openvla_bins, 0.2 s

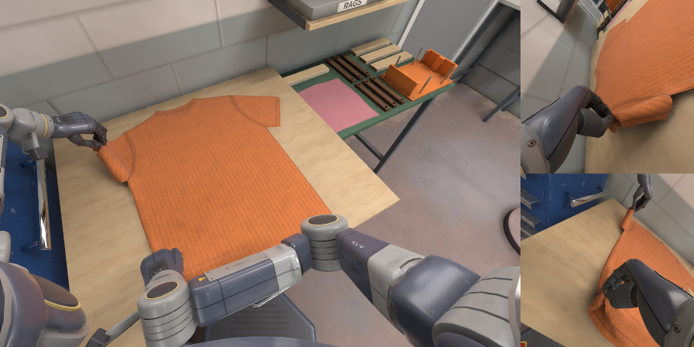R -215 245 539, -6 60 80, -55 -68 47, 0, tips 15 53 119, 18 58 125, 3 56 125, -12 53 121, -28 54 109. L -486 -88 715, -7 39 92, -73 61 -31, 0, tips 16 -46 121, 17 -59 126, 4 -55 124, -13 -51 122, -28 -53 110. Base. Head 0 57. Camera 775, 0 -54 -84

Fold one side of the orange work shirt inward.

134 121 123 126 125 130 0 128 128 128 128 128 128 128 128 128 128 128 128 128 128 128 138 116 120 129 127 129 0 128 128 128 128 128 128 128 128 128 128 128 128 128 128 128 128 128 128 128 128
